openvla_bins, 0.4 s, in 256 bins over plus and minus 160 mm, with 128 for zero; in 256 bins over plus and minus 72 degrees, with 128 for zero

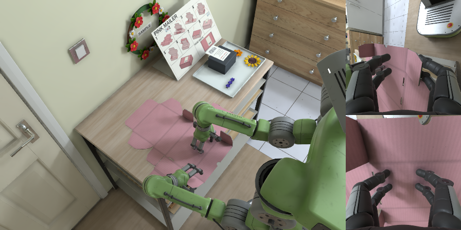R 143 133 1416, 7 57 82, -63 67 -40, 55, tips 19 -35 147, 18 35 146, -18 35 146, -18 -35 146. L 91 270 1296, 62 5 78, -35 91 22, 56, tips 18 36 147, 18 -36 147, -18 -35 147, -18 36 147. Base. Camera 1265, -8 -57 -82

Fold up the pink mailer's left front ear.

128 128 128 128 128 128 114 128 128 128 128 128 128 128 128 128 128 127 129 142 101 117 125 127 129 111 128 128 128 128 128 128 128 128 128 128 128 128 128 128 128
